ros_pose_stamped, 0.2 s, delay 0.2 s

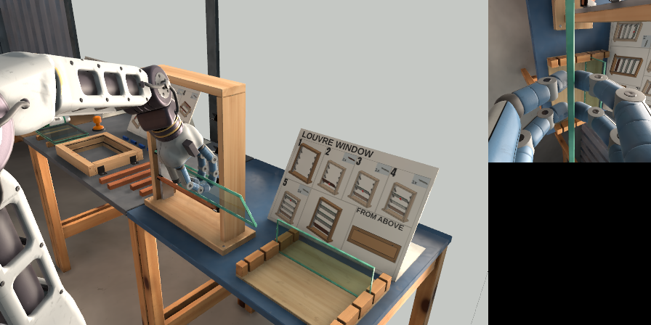R 709 -97 277, 39 -27 -88, 74 -48 47, 0, tips 19 -6 146, 18 9 146, -18 8 146, -18 -7 146. Camera -37 -341 676, 89 18 -41, 20 -98 0
pose: {position: {x: 0.7093, y: -0.0966, z: 0.2774}, orientation: {x: 0.854, y: 0.460, z: 0.108, w: 0.218}}
gripper: {position: 0.0000}
thumb: {thumb_x: 0.0187, thumb_y: -0.0065, thumb_z: 0.1462}
index: {index_x: 0.0184, index_y: 0.0085, index_z: 0.1464}
middle: {middle_x: -0.0184, middle_y: 0.0081, middle_z: 0.1458}
ring: {ring_x: -0.0184, ring_y: -0.0070, ring_z: 0.1456}

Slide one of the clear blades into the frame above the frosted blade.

pose: {position: {x: 0.7647, y: -0.0156, z: 0.3201}, orientation: {x: 0.817, y: 0.442, z: 0.173, w: 0.328}}
thumb: {thumb_x: 0.0186, thumb_y: 0.0236, thumb_z: 0.1266}
index: {index_x: 0.0184, index_y: -0.0327, index_z: 0.1158}
middle: {middle_x: -0.0184, middle_y: -0.0318, middle_z: 0.1164}
ring: {ring_x: -0.0184, ring_y: 0.0314, ring_z: 0.1172}
